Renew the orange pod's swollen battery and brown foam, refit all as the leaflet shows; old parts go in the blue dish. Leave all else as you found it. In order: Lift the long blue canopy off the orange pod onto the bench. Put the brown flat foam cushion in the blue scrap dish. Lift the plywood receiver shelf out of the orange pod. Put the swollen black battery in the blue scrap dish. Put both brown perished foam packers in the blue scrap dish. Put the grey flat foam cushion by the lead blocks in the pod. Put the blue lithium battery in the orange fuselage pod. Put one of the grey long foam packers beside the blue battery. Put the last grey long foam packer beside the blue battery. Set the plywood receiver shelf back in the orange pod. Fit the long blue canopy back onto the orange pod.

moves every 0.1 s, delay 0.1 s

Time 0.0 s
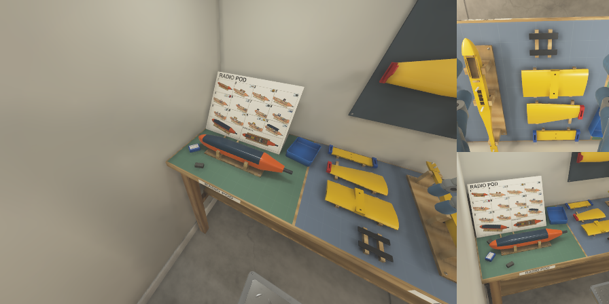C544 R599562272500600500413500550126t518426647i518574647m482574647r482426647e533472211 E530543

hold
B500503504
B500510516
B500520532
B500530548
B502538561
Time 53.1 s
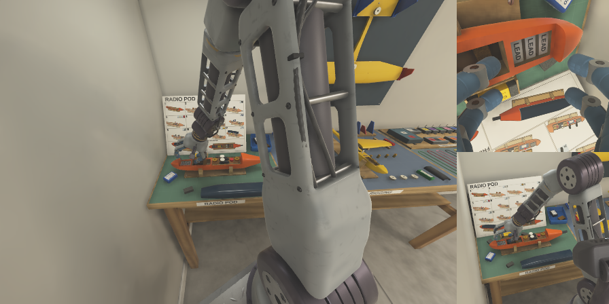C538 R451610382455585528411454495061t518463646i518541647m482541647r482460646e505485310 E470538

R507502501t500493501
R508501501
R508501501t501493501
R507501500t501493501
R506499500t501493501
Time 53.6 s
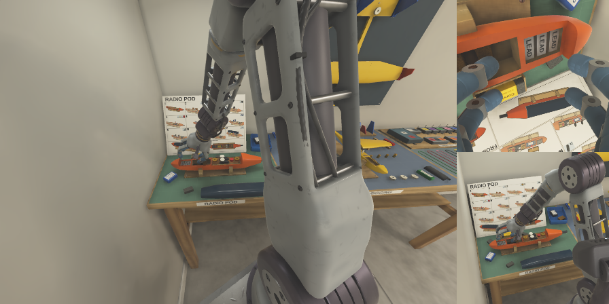C538 R455610382455585528411454495064t519460647i518541647m482541647r482460646e507484310 E470538

R503495500t500496500i500499500m500499500r500501500
R503493500500500496500t500504500i500496500m500496500r500504500
R505493500501500492500t500510500i500492500m500492500r500508500
R508496501501500488500t500512500i500495500m500490500r500505500
R509500501501500486500t500505500i500495500m500495500r500505500
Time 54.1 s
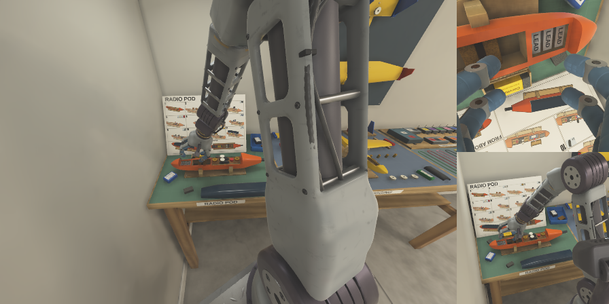C538 R457608382461587529408460495055t519465647i518536647m482536647r482465646e507483308 E470538

R510503501501500485500t500504500i500495500m500496500r500505500
R510504501501500485500t500504499i500494499m500495499r500506499
R510504501501500485500t500502500i500499500m500498500r500501500
R511504501501500484500t500501500i500499500m500498500r500501500
R511503501501500485500t500499500m500501500
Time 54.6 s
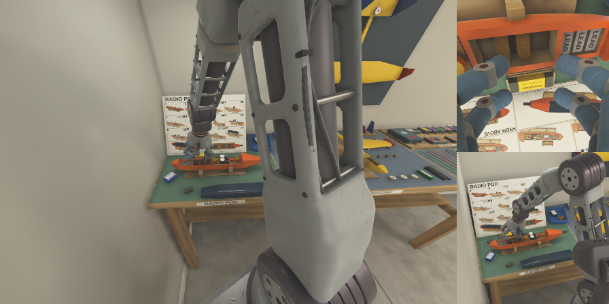C538 R462610382483594530401485494043t519471647i518530646m482529647r482470646e505483306 E470538

R507502502501501490500
hold
hold
hold
R501506500
R501511499t500504499i500494499m500494499r500505499
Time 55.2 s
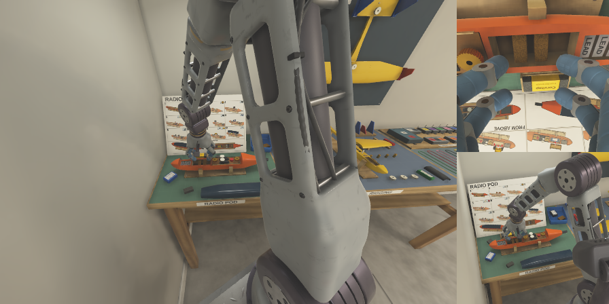C538 R465610383495595530400496494044t519470647i518530646m482530646r482470646e502484307 E470538

R501513499t500501500i500499500m500499500r500501500
R500509500t500503500i500497500m500497500r500503500
R501507501t500503500i500496500m500496500r500504500
R501506500501500500500t500507499i500490498m500490498r500510498
R501505500t500509498i500486497m500487497r500513497
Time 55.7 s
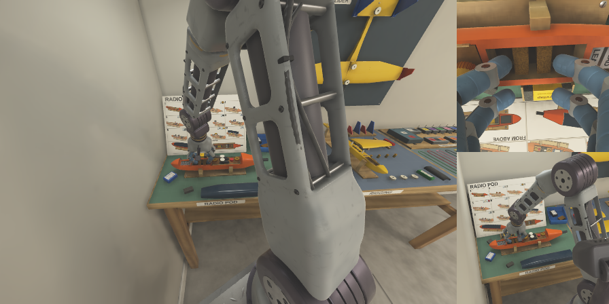C538 R465615383495595530400496494036t519474646i518526646m482526646r482474646e501486310 E470538

R500505500t500499501i500501501m500501501r500499501
hold
R499502500i500506502
Ri500503501
Rt499497501i500501500
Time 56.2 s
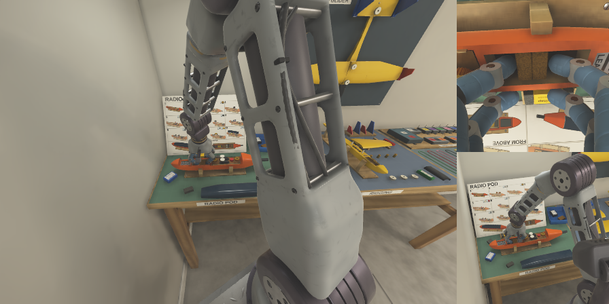C538 R465617383495595531400496494030t519477646i518524647m482523647r482477646e500486310 E470538

Rt499500501i500498500m500498500r500501500
Rt500504500i500494500m500495500r500505500
Rt500505500
R500500500t500506500i500494500m500495500r500505500
Rt500501500i500497499m500499500r500501500
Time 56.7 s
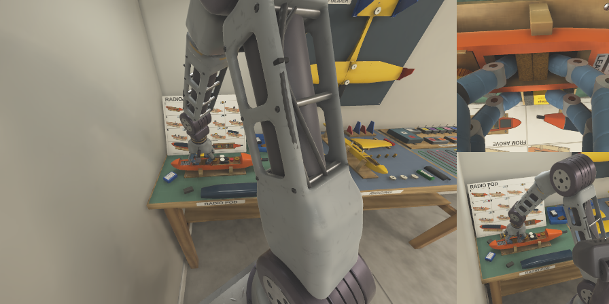C538 R465617383495595531400496494025t518480647i518521647m482520647r482480646e500486311 E470538

Rt500504498i500492497m500495498r500505498
R500499500t500508496i500487495m500491496r500509496
R500494500t500510496i500486495m500488496r500511496
R500488500m500492497
R500482500t500509497i500487496m500495499r500505499
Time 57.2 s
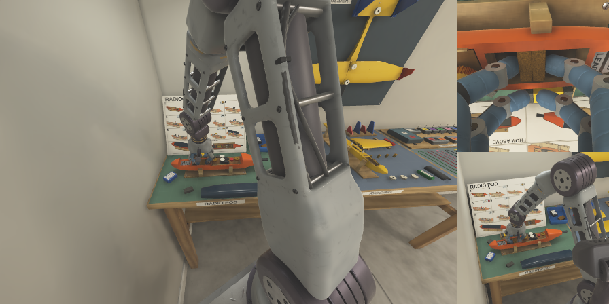C538 R465615383495595531400496494019t518482646i518517646m482509643r482491643e500486310 E470538

R500480500t500509497m500497499
R500486500t500509497i500488496
Rt500509497r500503499
R500500500i500488496
Rt500499501i500501501m500509504r500491504
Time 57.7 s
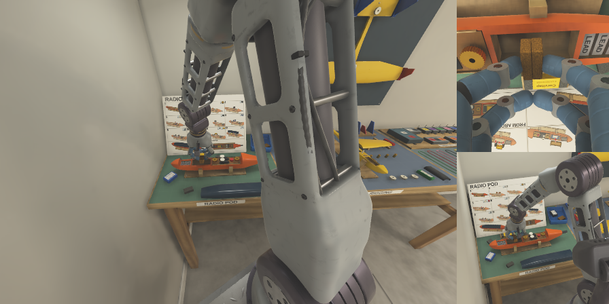C538 R465609383495595531400496494014t518485645i518515646m482507642r482493643e503483306 E470538

hold
R503494502t500499501i500501501
R507484504
R520477512500499500500t501501500
R537478522500499499500
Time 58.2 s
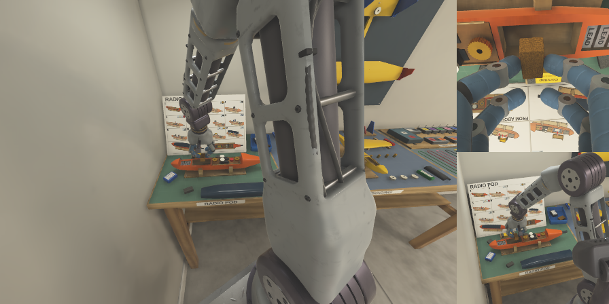C538 R467605384495595531400496494019t518482647i518517647m482515646r482484646e504483305 E470538

R552484531500498499500t500502500i500498499
R558491534500498499500
R560496535500498499500t500503499i500497499
R560499536500498499500t500503499
R561500536500498498500i500496499
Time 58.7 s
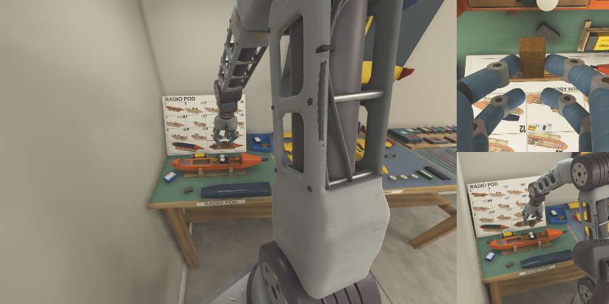C538 R494600399494595531400497491019t519483647i518518647m482515646r482484647e514482307 E470538

R560500535500498498500t500503499
R560501535t500504499i500495498
R560503535501498499500
R559509534501498499500
R556516532500498499500t500504498i500494498
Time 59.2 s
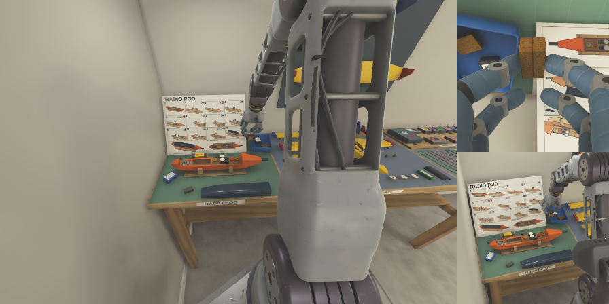C538 R524600417495595531401499487019t519483647i518518647m482515646r482484647e525487319 E470538

R545523526500499499500
R528526517i500494498
R512522507501500499500i500493498
R503512502t499504498
R501503500i500493498
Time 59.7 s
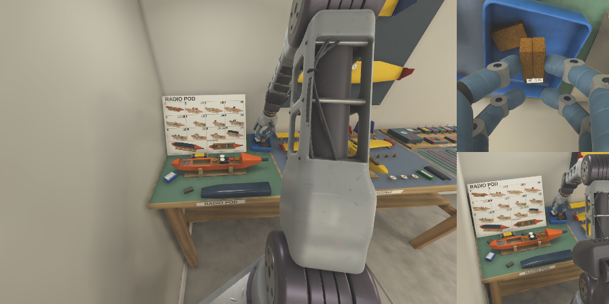C538 R540611426495595530401499486018t519483647i518517647m482515646r482484647e533495331 E470538

Ri500493498
Rt500505499
Ri500493498
R499501500
R499510501t501505499
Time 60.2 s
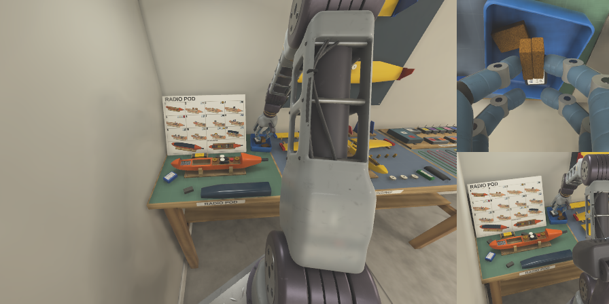C538 R540611426495595531401500486017t518484647i518517647m482515646r482484647e533496332 E470538

R500519502i500492498
R500524502
R500521501
R500514500
hold
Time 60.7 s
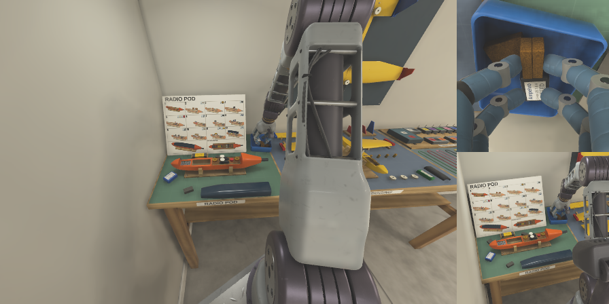C538 R540620427495595531401500486016t519484647i518516647m482515646r482484647e534500336 E470538

Rt500504498
hold
Ri500492497
hold
Rt500501498i500496497m500504500r500497500
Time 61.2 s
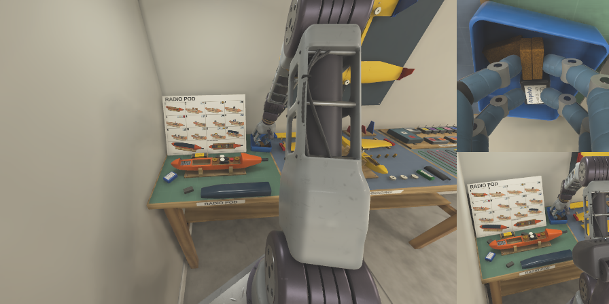C538 R540620427495595531401500486016t519484647i518516647m482515646r482484647e534500337 E470538

Rt499497498i500501498m500507500r500493500
Rt499493498i500506498m500509500r500491500
Rt500493499i500507499
Rt500494501i500508501
Rt500497502m500502500
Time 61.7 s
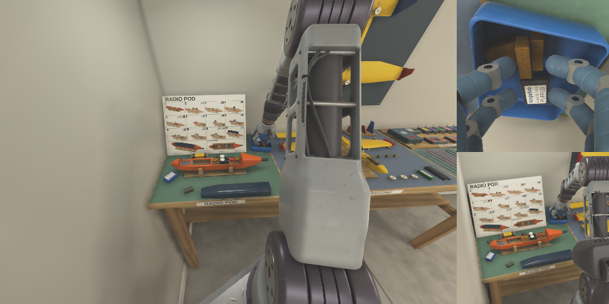C538 R540620427495595531401500486029t518476645i518521644m482524646r482475647e534500337 E470538

Ri500503502
Rt500500501
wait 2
R500488500
R499477497
R491471482
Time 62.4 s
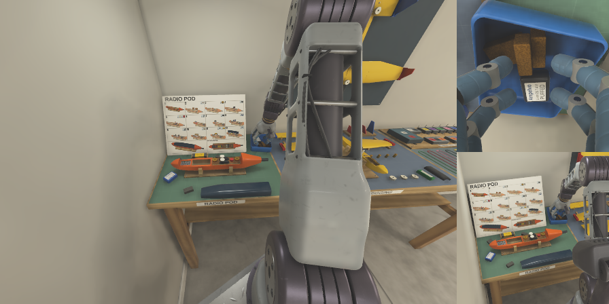C538 R540618426495595531401500486035t518474647i518525647m482526647r482475647e534499336 E470538

R480476466499499500500
R467481455498498500500
R457488456497497499500t500499500i500502500m500502500r500498500
R447492462496496499500t500497500i500503500m500503500r500497500
R441495470495495499500
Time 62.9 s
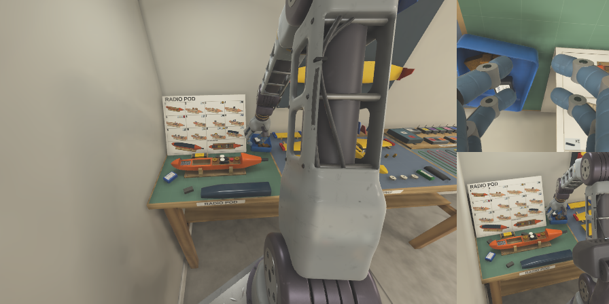C538 R526608409495596528401500483036t518474647i518526647m482526647r482474647e528488321 E470538

R437497479495494499500
R436498485494493499500
R434499490494492499500
R433500492494492499500
R433500493494493499500
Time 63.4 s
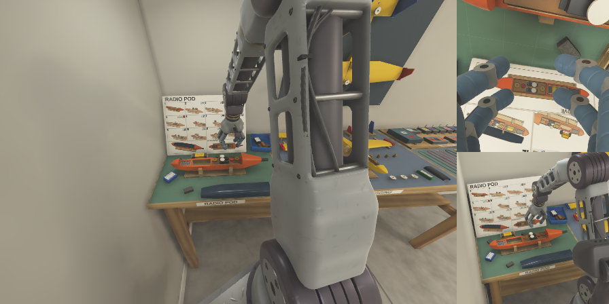C538 R494607400495598519404501472041t518471647i518528647m482528647r482472647e515486316 E470538

R433500493494493499500
R433500493494493498500
R433501493494492498500
R434503493494492498500
R435507494494493498500
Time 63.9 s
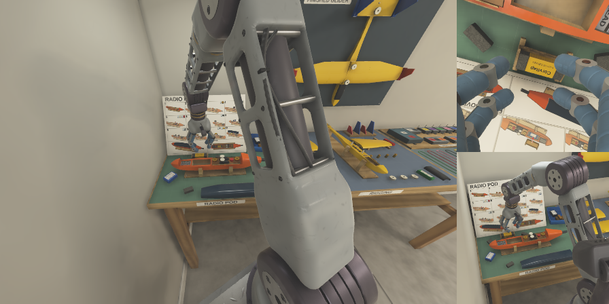C538 R460607396497600508409501460041t518471647i518528647m482528647r482472647e499492321 E470538

R438516494495493498500
R445525494495494498500
R464529496497496499500
R482528498
R495517499500499501500
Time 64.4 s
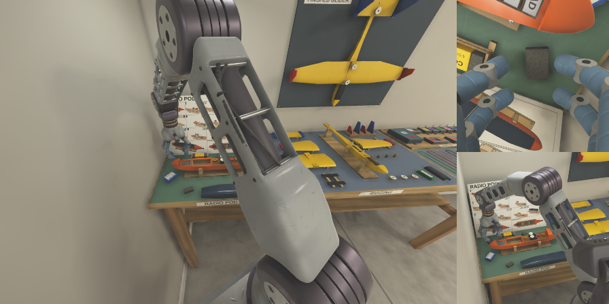C538 R435617394501600500413501451041t518471647i518528647m482528647r482472647e482504328 E470538

hold
hold
hold
R500507501
R500515502
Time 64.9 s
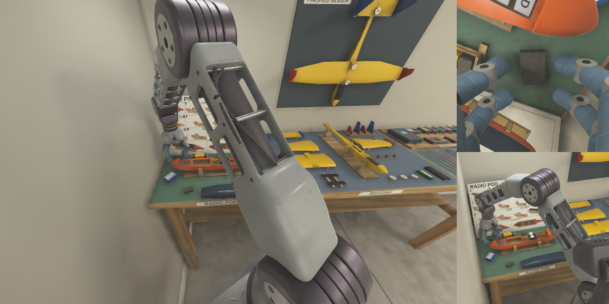C538 R434620393500600500413500450041t518471647i518528647m482528647r482472647e480506329 E470538

R500519502
R500516501
R500510500
hold
hold
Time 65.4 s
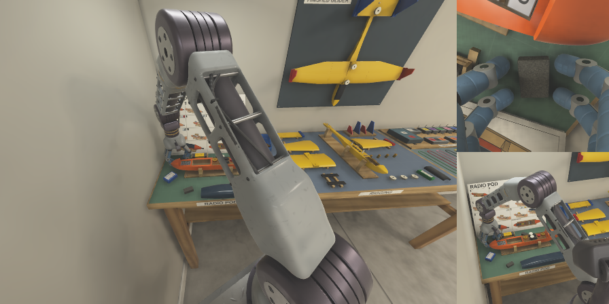C538 R434627394500600500413500450041t518471647i518528647m482528647r482472647e479510332 E470538

Rt500502500i500498500m500498500r500502500
Rt500505500i500495500m500495500r500505500
Rt500506500i500495500r500505500
Rt500505500i500495500m500495500r500505500
Rt500505500i500495500m500495500r500505500
Rt500502499i500498499m500498499r500502499
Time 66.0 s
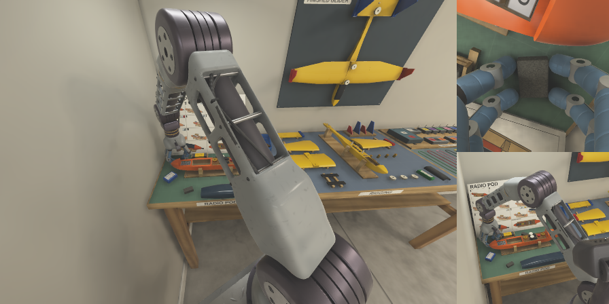C538 R434627394500600500413500450028t518478647i518522647m482522647r482478647e479509332 E470538

Rt500505498i500493498m500493498r500507498
Rt500508497i500488496m500489496r500511496
Rt500509497i500487496m500487496r500513496
hold
Rm500490497r500510497
hold
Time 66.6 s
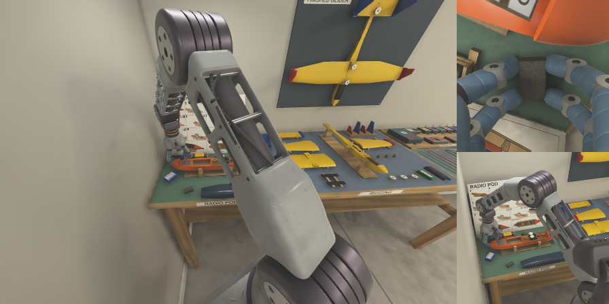C538 R434627394500600500413500450020t518482645i518518645m482518645r482482645e479509332 E470538

hold
R500489500500501500500t500504499i500494498m500494498r500507498
R500477499500503500500i500495498m500496498r500505498
R503461497500512500500t500502500i500496499m500497499r500504499
R506456494500522500500i500497499r500503499
R508459491500532500500m500498499
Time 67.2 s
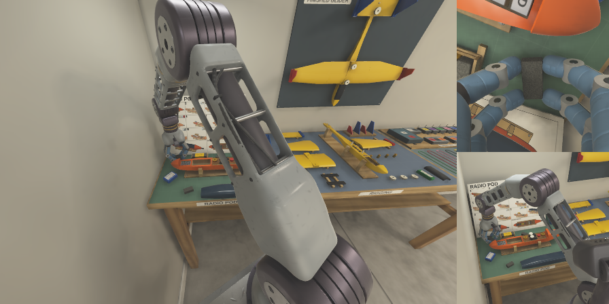C538 R435616393500600500408500460017t518483645i518516645m482516645r482484645e483503327 E470538

R509472489500538500500i500498499m500498500
R510484488499541500500t500501499r500502499
R511490489500541500500m500498500
R511495489500541500500
R510497489500541500500i500498500
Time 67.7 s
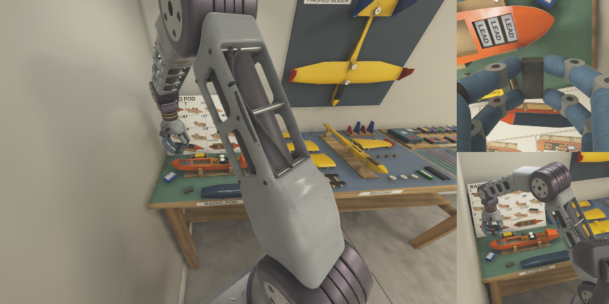C538 R440605388500600500403500525018t518483645i518517645m482517645r482483645e488496320 E470538

R510499489499541500500
R510501488500541500500
R510501488500542500500i500497499m500498499
R510501488500541500500
R511503489500540500500
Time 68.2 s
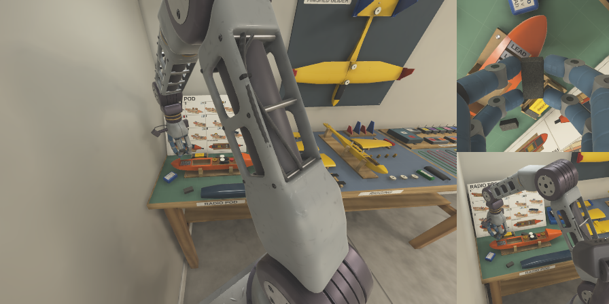C538 R444605382500600500438500578019t518483645i518517646m482517645r482483645e490493317 E470538

R510503489500538500500
R507506492500531500500
R505507494500522500500
R503506497500511500500
R501502499
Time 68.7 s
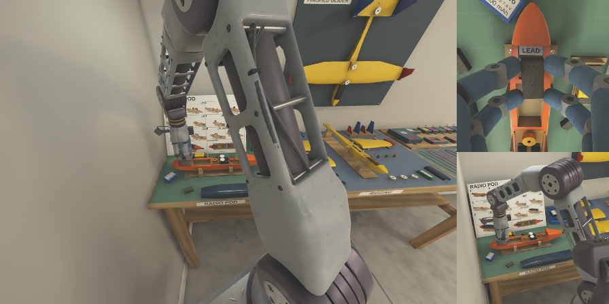C538 R448607378500600500491500600019t518482645i518517645m482518645r482483645e492491315 E470538

hold
R500499500500500500500
hold
R499503500
R496508500500501500500
R495512500
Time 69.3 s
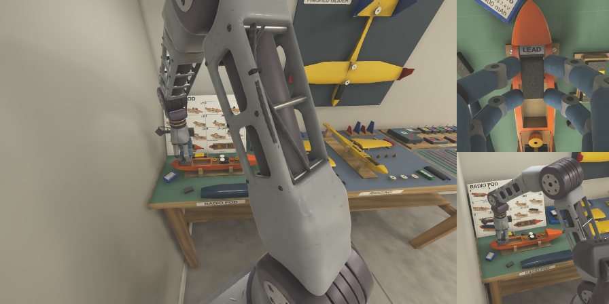C538 R449608377500600500495500600019t518482645i518517645m482518645r482483645e492491315 E470538

R497511500
R499509500
R500508500
R500507500
hold
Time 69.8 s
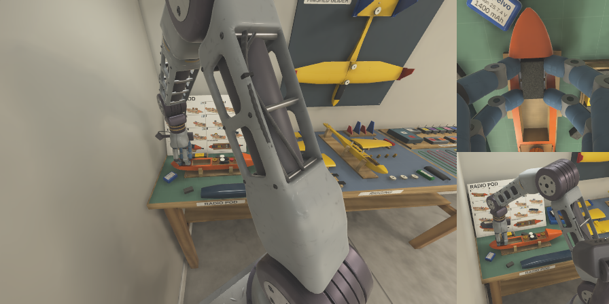C538 R447613377500600500496500600019t518482645i518517645m482518645r482483645e490493317 E470538

hold
Rt500501500i500498500r500502500
Ri500499500m500499500r500501500
Rt500499500i500501500m500501500r500499500
hold
Rt500499500i500501500m500501500r500499500
Rt500498500i500502500m500501500r500498500
Rt500496500i500504500m500504500r500496500
Rt500492501i500509501m500508501r500492501
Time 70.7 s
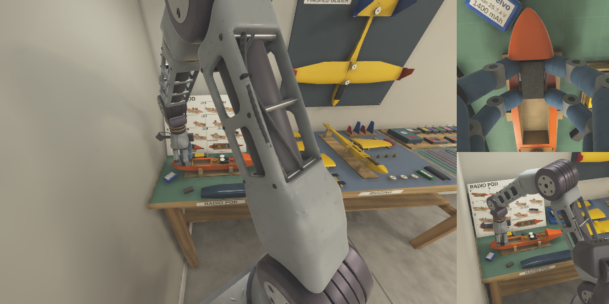C538 R447614377500600500496500600023t518480645i518519645m482520645r482480645e490493317 E470538

Rt500490501i500510501m500510501r500490501
Rt500493501i500510501m500510501r500490501
Rt500498501i500505501m500508502r500491502
Rt500501500i500500501m500506501
Rm500499500r500497501
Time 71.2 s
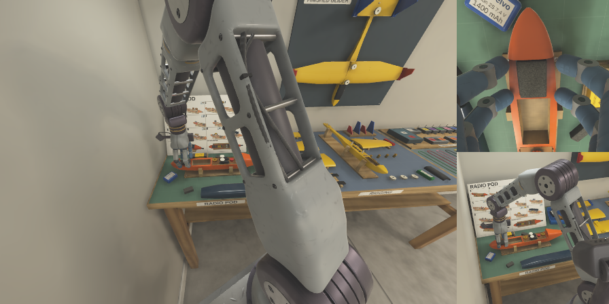C538 R447614377500600500496500600042t518471647i518530647m482531647r482469647e490493317 E470538

Ri500498500m500497500r500502500
Rr500504500
Rm500498500
R500495500
R500485500m500498500
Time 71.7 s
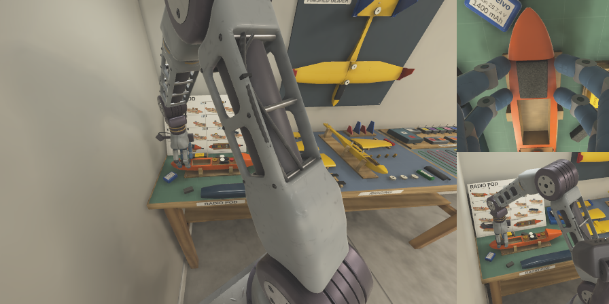C538 R447614377500600500496500600040t518472646i518528647m482529647r482471647e490493317 E470538

R497478497500493503500t500496501i500504500m500503500r500497500
R490479492499481508500t500495501i500505500m500504500r500496500
R485487486497471512500t500496500m500504500r500496499
R482496484495465514500
R481503484493464514500
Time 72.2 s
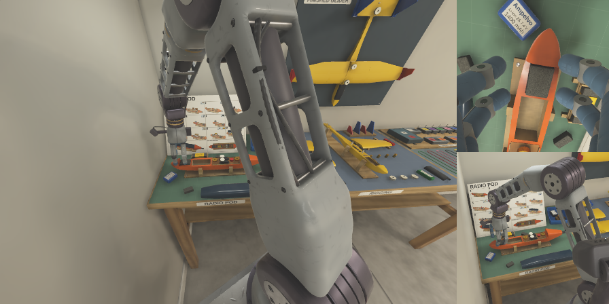C538 R442606373487599494462500593049t518468647i518532647m482532647r482468647e494489313 E470538

R480508484491463513500
R481509485491465511500
R483509487491469509500
R486512491493478507500
R490518495496489504500
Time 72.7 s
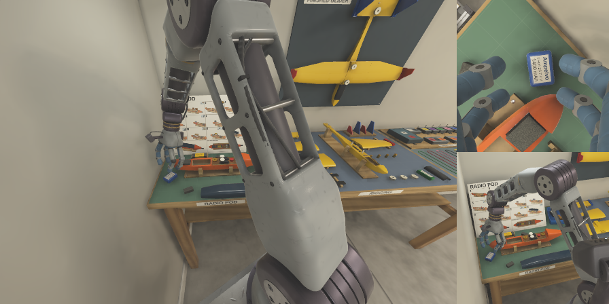C538 R433609365479594472421500561049t518467646i518533647m482532647r482467646e490494319 E470538

R493521498
R494522499500499500500
R495517500
hold
hold
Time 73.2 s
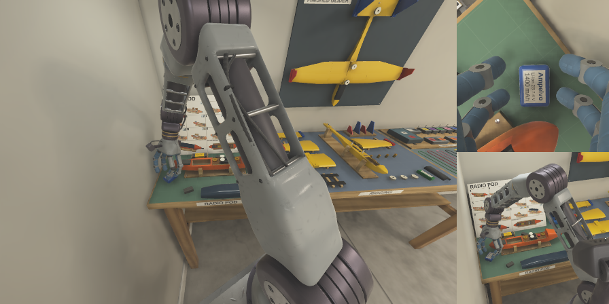C538 R430618365479593469417500556049t518467646i518533647m482532647r482467646e485500325 E470538

hold
hold
R500506500
R500511501
R500514501
R500512501500501500500
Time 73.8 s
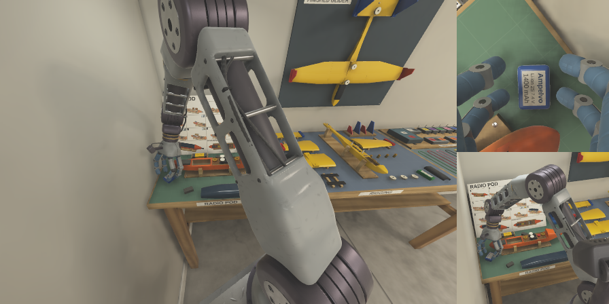C538 R430621365479593469417500556049t518467646i518533647m482532647r482467646e484501326 E470538

R500509500
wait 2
Rt500501500i500498500m500498500r500501500
Rt500505500i500495500m500495500r500505500
Rt500508500i500491500m500495500r500508500
Rt500505500i500495500m500494500r500510500
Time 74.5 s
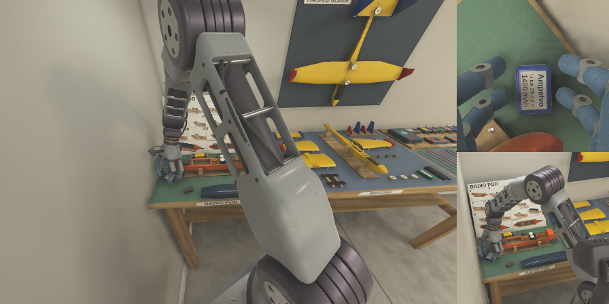C538 R430624365478593469418500557046t518469646i518531647m482530647r482469646e483503327 E470538

Rt500505500i500495500m500495500r500504500
Rt500502500i500499500m500498500
Rt500503499i500494498m500494498r500504498
Rt500505498i500490497m500489497r500510497
Rt500507498i500488496m500487496r500513496
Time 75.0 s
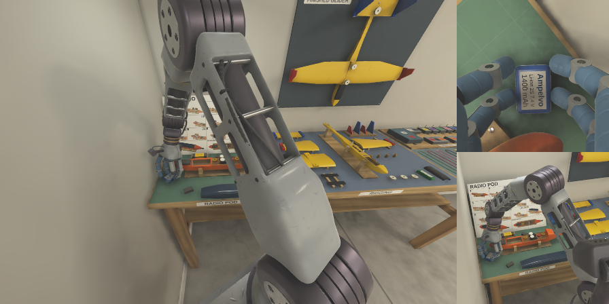C538 R430624365478593469418500557026t518478645i518520645m482525646r482476646e483503327 E470538

Rm500487496
hold
hold
Rt500495502i500510504m500497500r500502501
Ri500510504r500503501
hold
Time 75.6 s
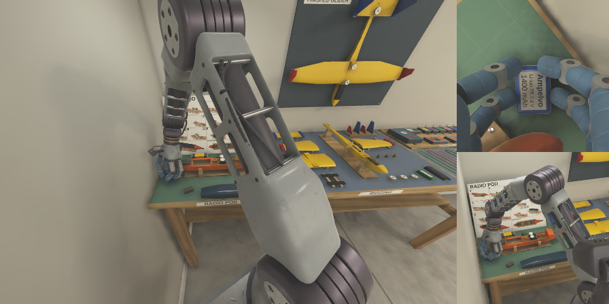C538 R430624365478593469418500557020t518481645i518517645m482525647r482475647e483503327 E470538

Rm500495500r500505500
hold
Rm500494499r500506499
R500496499m500493499
R501487498r500507498
R502479497m500492498
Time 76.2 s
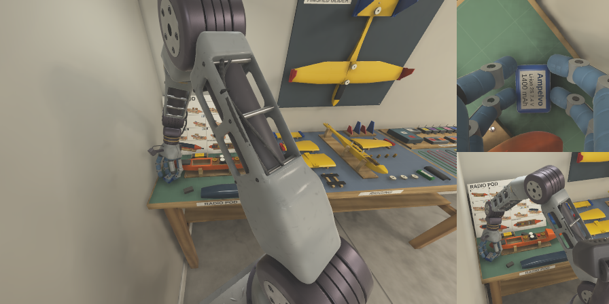C538 R430623365478593469418500557027t518478646i518522646m482525648r482475648e484502327 E470538

R504475495r500508498
R504472495r500508498
R504467497500501500500m500491497
R512463504500509500500r500509497
R526459512500521500500m500490497r500510497
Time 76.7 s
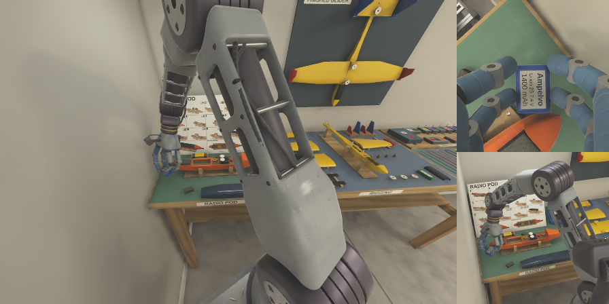C538 R431609363478593470419499558027t518478646i518522646m482524647r482475647e488496321 E470538

R541465519499532500500
R550479523499539500500r500510497
R553497525500542500500m500489497r500511497
R553510524500543500500m500489496
R543520520500535499500m500488496r500512496
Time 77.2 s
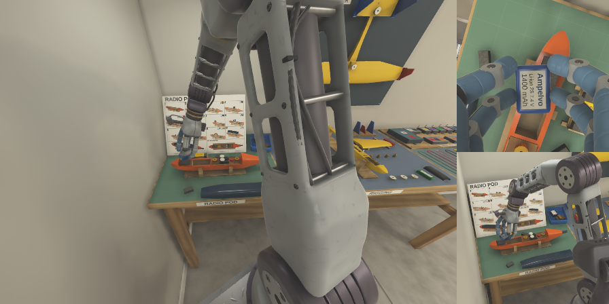C538 R453598374464593488467500594027t518478646i518522646m482524647r482476647e505486312 E470538

R527525512500522499500
R511522505500509499500m500488496
R504512502500503500500m500487496r500513496
hold
Rm500486496r500514496
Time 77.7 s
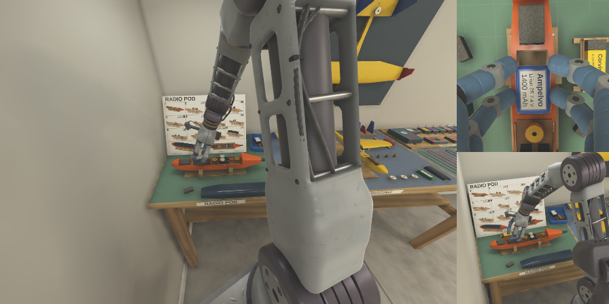C538 R463607378462593497494501600027t518478646i518522646m482524647r482476647e509486314 E470538

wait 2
Rm500485495r500515495
R499503500500500501500
R499508500500500503500m500484495r500516495
R500512500
R501511500
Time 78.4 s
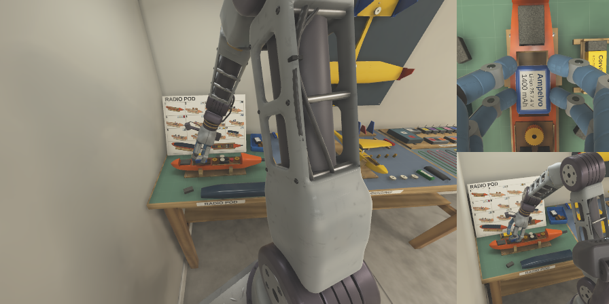C538 R463608378461592497494500600027t518478646i518522646m482524647r482476647e509486315 E470538

R500508500m500483495r500517495
hold
hold
R500500500m500482495r500518495
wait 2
Rm500481494r500519494
Rt500498500i500502500m500483494r500517494
Rt500495500i500505500m500486495r500514495
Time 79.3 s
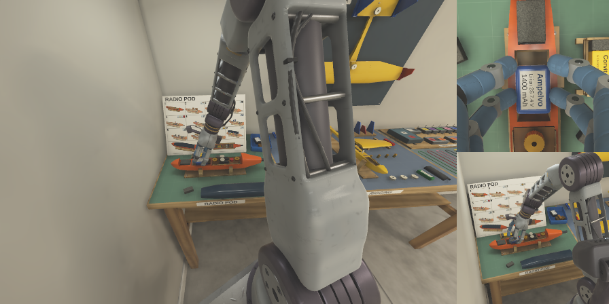C538 R463611378460592497494500600027t518478646i518522646m482524647r482476647e509487317 E470538

Rt500492500i500509500m500491496r500509496
Rt500492500i500508500m500493496r500507496
Rm500495497r500505497
Rm500496497r500504497
Rm500497498r500503498
